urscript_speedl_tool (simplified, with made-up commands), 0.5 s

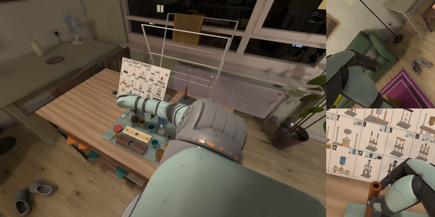R -204 596 641, -40 84 37, 67 0 74, 4, tips 13 26 104, 13 49 106, 5 37 57. L -560 171 -152, 0 100 0, 89 0 -45, 81, tips 13 10 103, 18 -89 104, 3 -90 105. Base. Head -63 46. Camera 698, 0 72 69, 100 -1 0

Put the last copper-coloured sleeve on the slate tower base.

right: speedl(in_tool([0.074, 0.003, -0.123, 0.00, 0.00, 0.00]), a=5)
right: rq_move(255)
right: set_thumb([0.000, 0.000, 0.000])
right: set_index([0.000, 0.000, 0.000])
right: set_middle([0.000, 0.000, -0.006])
left: speedl(in_tool([0.000, 0.000, 0.000, 0.00, 0.00, 0.00]), a=5)
left: rq_move(0)
left: set_thumb([0.000, 0.000, 0.000])
left: set_index([0.000, 0.000, 0.000])
left: set_middle([0.000, 0.000, 0.000])
set_base([0.000, 0.000, 0.000])
set_head([0.00, 0.00])
